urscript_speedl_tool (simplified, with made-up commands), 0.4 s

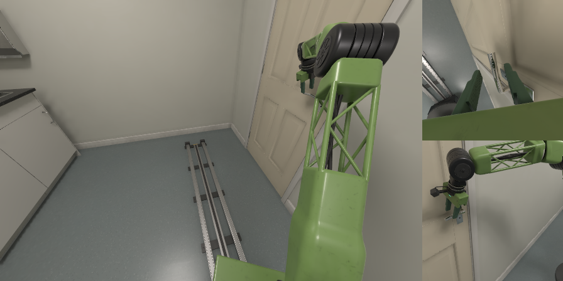R 606 292 897, 40 91 11, 88 -42 22, 46. Base. Camera 1336, 0 61 79, 100 0 0

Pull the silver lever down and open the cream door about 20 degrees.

speedl(in_tool([0.001, 0.002, 0.103, 0.01, -0.01, -0.02]), a=5)
rq_move(143)
set_base([0.000, 0.000, 0.000])
